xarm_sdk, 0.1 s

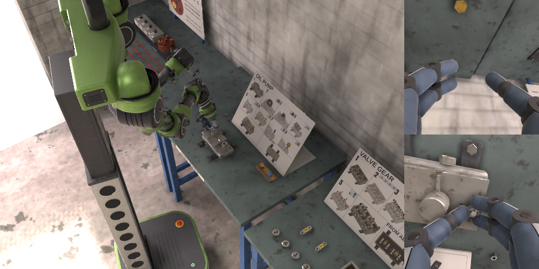R 398 190 926, 0 1 -100, -51 86 1, 1, tips 0 -11 145, 12 8 146, -12 7 146. L 399 445 1083, 39 27 -88, -44 89 8, 32, tips 0 25 145, 12 -24 147, -12 -24 147. Base. Camera 36 -1225 2517, 15 65 -75, 95 -30 -8
right.set_servo_cartesian([398.3, 190.2, 926.0, 179.4, 0.5, -149.5])
right.set_gripper_position(6)
right.move_thumb(0.0, -10.7, 145.0)
right.move_index(11.5, 7.6, 146.0)
right.move_middle(-11.5, 7.2, 146.1)
left.set_servo_cartesian([399.0, 445.1, 1083.0, 174.6, 27.7, -156.3])
left.set_gripper_position(215)
left.move_thumb(0.0, 24.9, 145.5)
left.move_index(11.5, -24.1, 147.0)
left.move_middle(-11.5, -24.2, 146.8)
base.move(0.0, 0.0, 0.0)

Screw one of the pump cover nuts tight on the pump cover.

right.set_servo_cartesian([396.5, 189.4, 926.3, 179.2, 0.4, -187.0])
right.set_gripper_position(0)
right.move_thumb(0.0, -3.2, 142.1)
right.move_index(11.5, 2.6, 144.1)
right.move_middle(-11.5, 2.5, 144.3)
left.set_servo_cartesian([399.3, 445.6, 1082.8, 174.6, 27.7, -156.3])
left.set_gripper_position(216)
left.move_thumb(0.0, 25.0, 145.4)
left.move_index(11.5, -23.5, 147.0)
left.move_middle(-11.5, -23.8, 146.8)
base.move(-0.1, 0.0, 0.0)
